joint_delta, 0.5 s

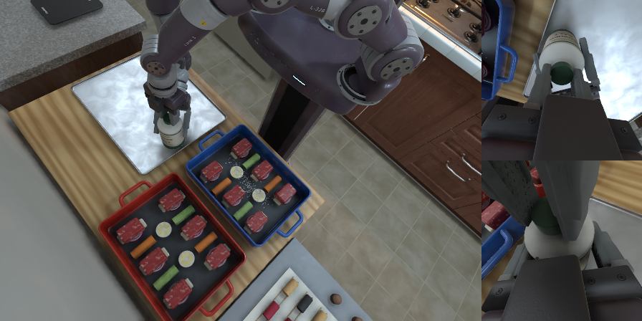R joints 16 49 62 78 -56 -67 -8, 443 -123 71, 64 61 -47, 69 -73 -1, 76. L joints -40 55 13 72 0 40 55, 436 -129 141, 0 0 -100, 25 -97 0, 32. Torso joints 871. Base. Camera 638 256 774, -38 -21 -90, -72 67 15

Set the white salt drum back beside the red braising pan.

R500497501503498497499490 L501496501503500501499468 B500500500
